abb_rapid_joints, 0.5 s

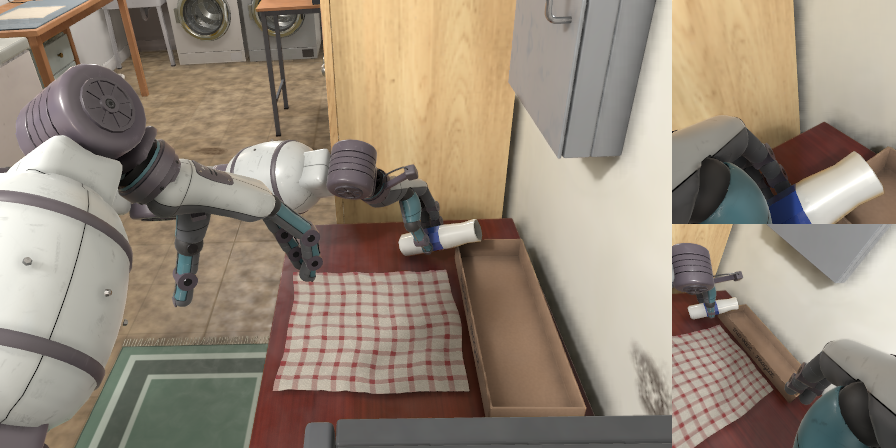R joints 125 67 -56 127 -102 97 -125, 623 -278 298, 0 0 -100, 100 0 0, 119, tips 21 -14 152, 30 130 154, 6 130 155. L joints 104 13 -57 69 21 -85 99, 1031 19 53, 32 -29 -90, -66 -75 1, 41, tips 22 -27 153, 30 -87 154, 6 -88 154. Torso joints 289. Base. Camera 563 -822 703, 26 80 -54, 94 -35 -6
T_ROB_R: MoveAbsJ [125.4,66.9,-56.4,127.0,-101.9,97.1,-124.9], vmax, fine, tool0;
T_ROB_R: g_MoveTo 119.0;
T_ROB_R: Set_thumb [21.3,-13.6,151.9];
T_ROB_R: Set_index [30.0,129.5,153.6];
T_ROB_R: Set_middle [5.7,130.2,154.5];
T_ROB_L: MoveAbsJ [104.3,13.0,-57.1,68.6,20.9,-85.0,98.7], vmax, fine, tool0;
T_ROB_L: g_MoveTo 40.6;
T_ROB_L: Set_thumb [21.7,-26.7,153.0];
T_ROB_L: Set_index [29.9,-87.4,154.3];
T_ROB_L: Set_middle [5.9,-88.0,154.4];
Set_torso [289.0];
Set_base [0.0,0.0,0.0];

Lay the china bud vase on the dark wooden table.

T_ROB_R: g_MoveTo 88.0;
T_ROB_R: Set_thumb [21.5,5.2,153.3];
T_ROB_R: Set_index [29.8,110.8,155.0];
T_ROB_R: Set_middle [5.8,110.9,154.4];
T_ROB_L: MoveAbsJ [105.6,15.2,-56.5,74.9,24.0,-87.6,92.1], vmax, fine, tool0;
T_ROB_L: g_MoveTo 26.2;
T_ROB_L: Set_thumb [23.7,-49.9,147.9];
T_ROB_L: Set_index [29.7,-71.5,150.5];
T_ROB_L: Set_middle [6.1,-78.2,151.5];
Set_base [0.1,-0.1,0.0];
